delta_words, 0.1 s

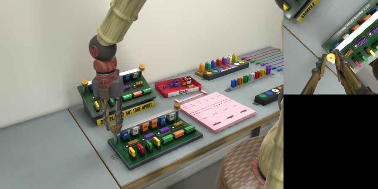R -127 491 734, 0 100 0, 98 0 -17, 24. Base. Camera 589, -3 46 89, 100 6 0

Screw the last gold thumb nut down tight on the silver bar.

R right 1 down 1 near 1 cw 30 close 10 B500500500
